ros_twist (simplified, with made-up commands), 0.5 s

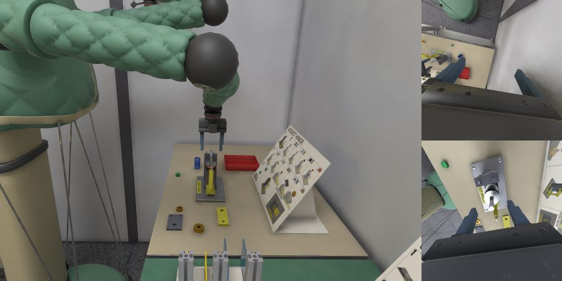R 624 82 194, 0 0 -100, 100 2 0, 66. L 301 580 640, 0 0 -100, 0 100 0, 110. Base. Camera 587 -991 602, 3 94 -33, 100 -2 3

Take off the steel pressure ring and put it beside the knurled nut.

right_twist: {linear: {x: -0.001, y: -0.003, z: -0.109}, angular: {x: 0.00, y: 0.00, z: 0.00}}
right_gripper: {position: 0.066}
left_twist: {linear: {x: 0.001, y: -0.003, z: 0.001}, angular: {x: 0.00, y: 0.00, z: 0.00}}
left_gripper: {position: 0.110}
cmd_vel: {linear: {x: 0.000, y: 0.000}, angular: {z: 0.000}}
